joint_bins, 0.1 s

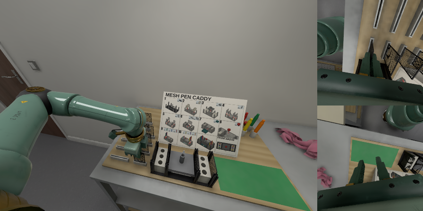R joints 132 62 -112 109 147 -116 47, 434 -327 281, -1 0 -100, -58 81 0, 29. L joints 99 56 -106 130 110 -94 23, 364 224 99, 0 1 -100, 98 18 0, 4. Torso joints 332. Base. Camera 150 35 547, 76 33 -56, 39 -92 0

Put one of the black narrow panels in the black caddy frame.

128 128 128 128 128 128 128 67 128 128 128 128 128 128 128 0 128 128 128 128
